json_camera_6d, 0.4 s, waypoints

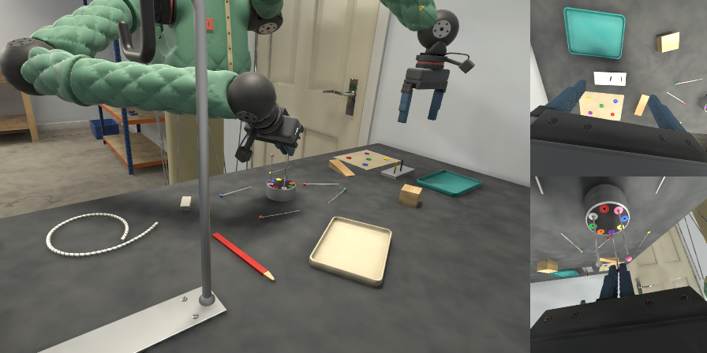R 53 -63 745, 37 37 85, -85 -23 47, 5. L 404 -158 844, -5 93 37, -87 14 -46, 110. Camera 327, 5 -93 -37
{"right": {"position": [0.053, -0.063, 0.745], "rotation": [-0.368, 0.900, -0.233, -0.854, -0.228, 0.468], "gripper": 0.005}, "left": {"position": [0.404, -0.158, 0.844], "rotation": [0.483, 0.347, -0.804, -0.874, 0.143, -0.464], "gripper": 0.110}}

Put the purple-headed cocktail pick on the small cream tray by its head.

{"right": {"position": [0.055, -0.095, 0.730], "rotation": [-0.366, 0.894, -0.258, -0.859, -0.219, 0.463], "gripper": 0.000}, "left": {"position": [0.404, -0.158, 0.844], "rotation": [0.483, 0.346, -0.804, -0.874, 0.142, -0.464], "gripper": 0.110}}
